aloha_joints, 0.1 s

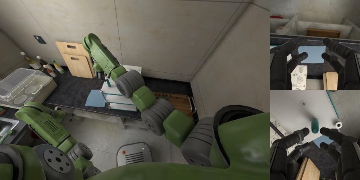R joints -33 61 30 16 129 137 27, 601 136 407, -1 0 -100, -70 72 0, 21, tips 18 -19 147, 18 18 147, -18 18 146, -18 -18 147. L joints 44 -26 68 72 140 136 -16, 398 434 247, 22 -5 -97, 26 96 0, 32, tips 18 24 146, 18 -24 147, -18 -24 146, -18 24 146. Torso joints 843. Base. Camera 106 -9 902, 57 -9 -81, -16 -99 0
[0.762, -0.451, 1.194, 1.254, 2.451, 2.375, -0.278, 0.25, 0.018, 0.024, 0.146, 0.018, -0.024, 0.147, -0.018, -0.024, 0.146, -0.018, 0.024, 0.146, -0.569, 1.062, 0.518, 0.285, 2.246, 2.383, 0.472, 0.16, 0.018, -0.019, 0.147, 0.018, 0.018, 0.147, -0.018, 0.018, 0.146, -0.018, -0.018, 0.147, 0.843, 0.000, 0.000, 0.000]

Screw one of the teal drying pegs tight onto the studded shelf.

[0.763, -0.450, 1.186, 1.256, 2.457, 2.367, -0.274, 0.25, 0.018, 0.024, 0.146, 0.018, -0.024, 0.147, -0.018, -0.024, 0.146, -0.018, 0.023, 0.146, -0.583, 1.033, 0.559, 0.272, 2.241, 2.384, -0.022, 0.16, 0.018, -0.019, 0.147, 0.018, 0.018, 0.147, -0.018, 0.018, 0.147, -0.018, -0.018, 0.147, 0.845, 0.000, 0.000, 0.001]
